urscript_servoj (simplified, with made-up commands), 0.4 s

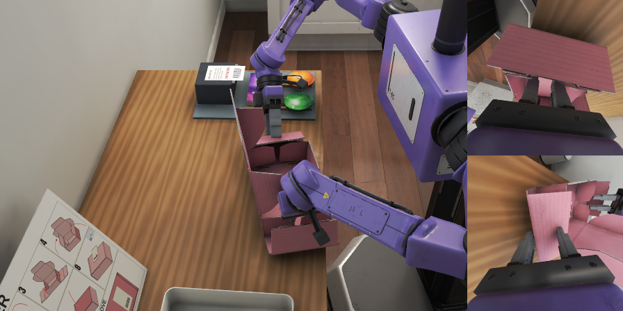R joints 101 70 64 125 -42 -44 34, 414 -105 63, 5 77 -64, -14 64 76, 46. L joints 119 72 58 125 -44 -76 -21, 399 186 78, -5 -43 -90, 100 4 -7, 27. Torso joints 655. Base. Camera 555 937 980, -2 -73 -68, -99 9 -7
right: servoj([1.7712, 1.2271, 1.1189, 2.1785, -0.7360, -0.7627, 0.5932])
right: rq_move(131)
left: servoj([2.0755, 1.2545, 1.0123, 2.1873, -0.7649, -1.3228, -0.3693])
left: rq_move(182)
set_torso([0.655])
set_base([0.000, 0.000, 0.0000])

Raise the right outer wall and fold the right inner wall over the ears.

right: servoj([1.9268, 1.0998, 1.0391, 2.2225, -0.9773, -0.7643, 0.9418])
left: servoj([2.0647, 1.2456, 1.0063, 2.1787, -0.7757, -1.3132, -0.3736])
left: rq_move(177)
set_base([0.000, 0.000, -0.0004])
